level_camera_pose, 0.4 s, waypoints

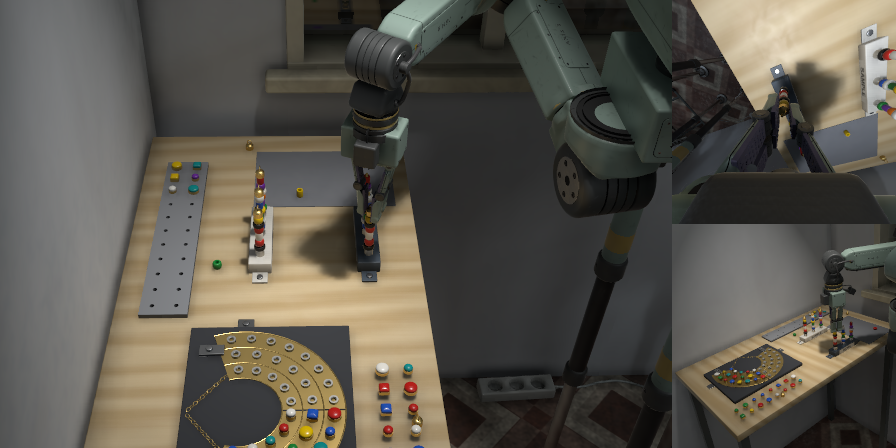R 66 809 992, 0 100 0, -94 0 34, 12. Camera 1731, 1 65 76, 100 -2 0
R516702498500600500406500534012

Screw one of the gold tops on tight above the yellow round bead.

R516702498500600500406500535000
